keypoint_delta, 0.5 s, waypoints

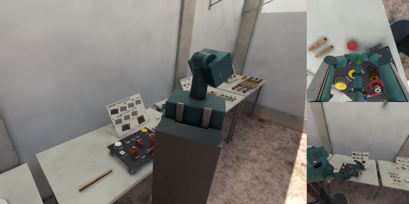R 139 771 1151, 1 100 1, -27 1 -96, 16, tips 0 -15 152, 14 8 152, -16 9 152. Base. Camera 899, 2 42 91, 100 -4 0

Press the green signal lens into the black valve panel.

R313491468488501495512501501t500525485i469482476m531482477 B500500500
